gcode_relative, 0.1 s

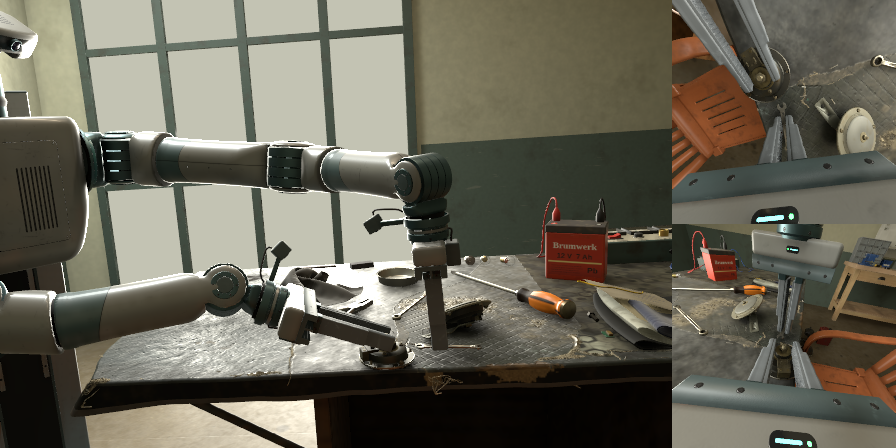R 757 352 40, 57 73 -38, 79 -62 0, 30. L 812 423 27, 6 4 -100, -61 79 0, 8. Camera 1316 -231 370, -73 66 -18, 67 74 -7

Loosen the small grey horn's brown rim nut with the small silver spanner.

T1 G91 G1 X-0.1 Y-0.2 Z-0.9 A0.0 B0.0 C0.0 S0.3
T2 G91 G1 X4.9 Y-6.2 Z1.0 A0.3 B0.2 C-5.8 S0.0
